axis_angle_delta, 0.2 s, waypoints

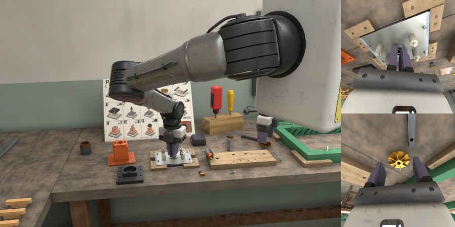R 405 -317 43, 0 1 -100, 33 -94 -1, 66. L 534 74 42, 0 0 -100, -85 -52 0, 8. Base. Camera -354 673 564, 79 -53 -32, -56 -83 -2

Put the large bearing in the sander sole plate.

right position: 0.0 0.0 0.0
left position: -0.2 0.1 -0.8; rotation: -0.27 0.96 0.04 0.3; gripper: 0.9
base: 0.0 0.0 0.0
